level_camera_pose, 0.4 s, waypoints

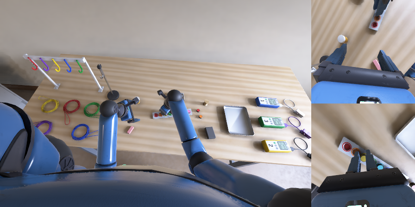R 56 773 407, -16 98 14, 66 0 75, 20. L -120 682 360, 33 86 40, 31 30 -90, 94. Camera 803, 0 85 52, 100 0 0
R514693352484598514566500575020 L470671340533586540531530410094

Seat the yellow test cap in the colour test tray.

R514694352483598514566500575038 L470671340533586539531529409094
